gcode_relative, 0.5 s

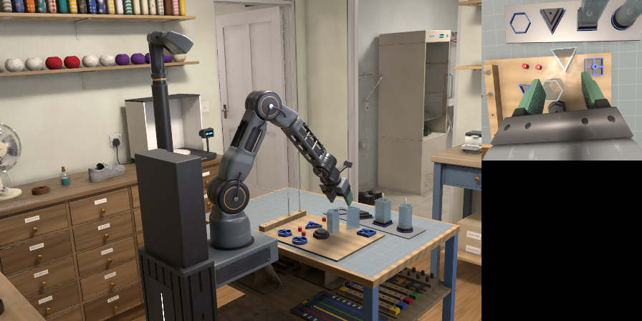R 535 -101 145, 57 6 -82, 12 -99 1, 63. Base. Camera -852 -1131 695, 64 74 -22, 75 -66 -6

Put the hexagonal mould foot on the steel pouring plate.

G91 G1 X-66.4 Y24.5 Z-45.6 A0.3 B-0.1 C4.0 S62.7
